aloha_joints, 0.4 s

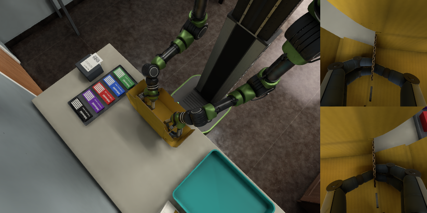R joints -1 -12 100 43 -63 69, 498 -152 822, 52 -4 -85, -2 -100 3, 0, tips 0 -7 126, 12 10 129, -12 9 131. L joints -17 -10 98 36 -54 83, 500 67 823, 53 3 -85, 1 -100 -3, 0, tips 0 5 126, 12 -9 129, -12 -8 131. Torso joints 695. Base. Camera 712 185 1943, -24 -23 -94, -72 69 2
[-0.293, -0.169, 1.714, 0.622, -0.940, 1.447, 0.00, 0.000, 0.005, 0.126, 0.012, -0.009, 0.129, -0.012, -0.008, 0.131, -0.023, -0.209, 1.750, 0.743, -1.105, 1.211, 0.00, 0.000, -0.007, 0.126, 0.012, 0.010, 0.129, -0.012, 0.009, 0.131, 0.695, 0.000, 0.000, 0.000]

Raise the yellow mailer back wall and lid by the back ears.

[-0.290, -0.158, 1.695, 0.630, -0.949, 1.441, 0.00, 0.000, -0.008, 0.119, 0.012, 0.008, 0.120, -0.012, 0.010, 0.116, -0.029, -0.254, 1.869, 0.719, -1.165, 1.275, 0.25, 0.000, -0.027, 0.129, 0.012, 0.031, 0.130, -0.012, 0.027, 0.131, 0.694, 0.000, 0.000, 0.000]
